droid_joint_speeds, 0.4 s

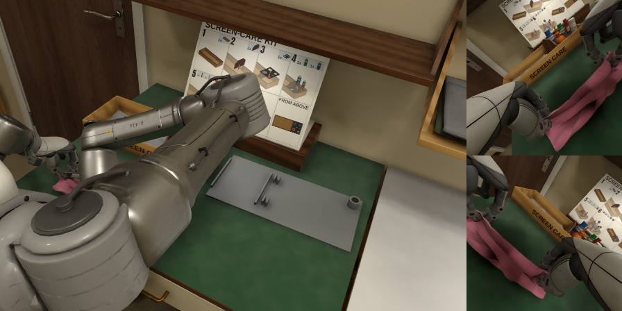R joints 85 21 -102 108 -142 73 -68, 484 49 30, 0 0 -100, 99 16 0, 1, tips 18 44 132, 25 61 135, 7 61 134, -11 47 60. L joints 44 71 -91 131 4 -59 93, 486 243 30, 0 0 -100, -99 16 0, 0, tips 18 -45 132, 25 -62 135, 6 -61 134, -11 -46 61. Torso joints 738. Base. Camera -63 -428 800, 72 24 -65, 39 -92 9

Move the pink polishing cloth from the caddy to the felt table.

[-0.04, -0.03, -0.03, 0.00, -0.07, 0.03, 0.04, 0.99, -0.003, -0.013, 0.004, 0.001, 0.006, 0.003, 0.001, 0.006, 0.004, 0.000, -0.003, 0.007, -0.08, -0.02, 0.00, -0.03, -0.12, 0.00, 0.03, 1.00, -0.003, 0.013, 0.005, 0.001, -0.004, 0.001, 0.000, -0.007, 0.003, 0.000, 0.001, 0.004, 0.000, 0.000, 0.000, 0.000]
